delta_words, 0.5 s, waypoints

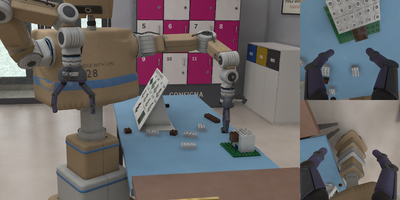R -248 333 1178, 0 100 0, -100 0 8, 110, tips 0 -63 146, 0 63 146. L 351 524 1602, 0 100 0, -9 0 -100, 77, tips 0 47 146, 0 -46 146. Base. Camera 629, 0 24 97, 100 -1 0

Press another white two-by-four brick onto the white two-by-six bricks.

R right 0 close 1t500500500i500500500 L left 19 down 33 away 18 cw 13 open 1t500500500i500500500 B500500500
